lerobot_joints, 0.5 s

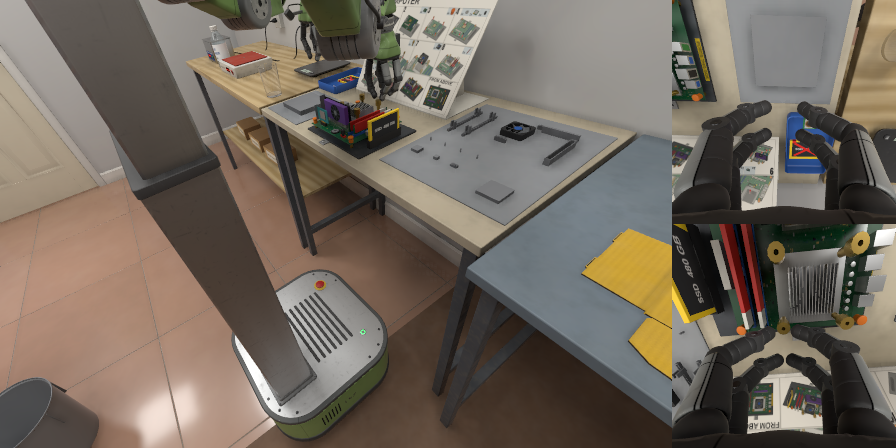R joints -37 17 20 67 133 130 87, 466 97 884, 0 0 -100, 11 99 0, 17, tips 17 -17 146, 18 16 147, -18 9 144, -18 -8 144. L joints 28 -9 60 59 124 143 4, 460 398 952, 0 0 -100, 4 100 0, 28, tips 18 22 146, 18 -22 147, -18 -23 147, -18 22 146. Torso joints 788. Base. Camera -132 -549 1193, 37 65 -66, 80 -59 -13
{"right_j1.pos": -37.4, "right_j2.pos": 17.0, "right_j3.pos": 19.6, "right_j4.pos": 66.9, "right_j5.pos": 132.9, "right_j6.pos": 130.1, "right_j7.pos": 86.5, "right_grip.pos": 13, "right_thumb_x.pos": 17.2, "right_thumb_y.pos": -16.7, "right_thumb_z.pos": 146.3, "right_index_x.pos": 18.4, "right_index_y.pos": 15.9, "right_index_z.pos": 146.7, "right_middle_x.pos": -18.4, "right_middle_y.pos": 9.5, "right_middle_z.pos": 144.0, "right_ring_x.pos": -18.4, "right_ring_y.pos": -8.2, "right_ring_z.pos": 143.9, "left_j1.pos": 27.7, "left_j2.pos": -8.7, "left_j3.pos": 60.1, "left_j4.pos": 59.2, "left_j5.pos": 123.7, "left_j6.pos": 142.9, "left_j7.pos": 3.8, "left_grip.pos": 22, "left_thumb_x.pos": 18.4, "left_thumb_y.pos": 22.0, "left_thumb_z.pos": 146.3, "left_index_x.pos": 18.4, "left_index_y.pos": -21.9, "left_index_z.pos": 146.9, "left_middle_x.pos": -18.4, "left_middle_y.pos": -22.6, "left_middle_z.pos": 146.6, "left_ring_x.pos": -18.4, "left_ring_y.pos": 22.4, "left_ring_z.pos": 146.5, "t1.pos": 788.5, "forward.pos": 0.0, "left.pos": 0.0, "turn_left.pos": 0.0}

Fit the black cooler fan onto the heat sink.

{"right_j1.pos": -35.9, "right_j2.pos": 15.2, "right_j3.pos": 25.3, "right_j4.pos": 67.8, "right_j5.pos": 126.9, "right_j6.pos": 138.8, "right_j7.pos": 79.0, "right_grip.pos": 17, "right_thumb_x.pos": 18.2, "right_thumb_y.pos": -19.0, "right_thumb_z.pos": 146.3, "right_index_x.pos": 18.4, "right_index_y.pos": 18.0, "right_index_z.pos": 146.7, "right_middle_x.pos": -18.4, "right_middle_y.pos": 18.4, "right_middle_z.pos": 146.2, "right_ring_x.pos": -18.4, "right_ring_y.pos": -17.7, "right_ring_z.pos": 146.2, "left_j1.pos": 27.7, "left_j2.pos": -8.7, "left_j3.pos": 60.1, "left_j4.pos": 59.2, "left_j5.pos": 123.7, "left_j6.pos": 142.9, "left_j7.pos": 3.8, "left_grip.pos": 22, "left_thumb_x.pos": 18.4, "left_thumb_y.pos": 22.0, "left_thumb_z.pos": 146.2, "left_index_x.pos": 18.4, "left_index_y.pos": -21.3, "left_index_z.pos": 146.8, "left_middle_x.pos": -18.4, "left_middle_y.pos": -22.7, "left_middle_z.pos": 146.6, "left_ring_x.pos": -18.4, "left_ring_y.pos": 22.5, "left_ring_z.pos": 146.4, "t1.pos": 788.4, "forward.pos": -0.1, "left.pos": 0.0, "turn_left.pos": 0.0}
